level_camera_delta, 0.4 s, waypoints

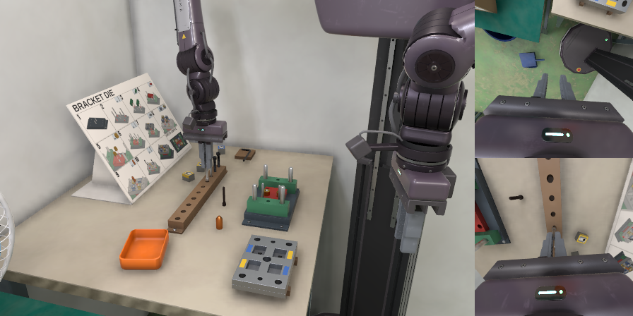R -90 449 1011, 1 100 0, -96 1 27, 4. L 246 346 497, 0 100 0, 14 0 99, 24. Camera 531, 0 39 92, 100 1 0

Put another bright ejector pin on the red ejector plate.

R547456480500500500496 L501500500500500500500
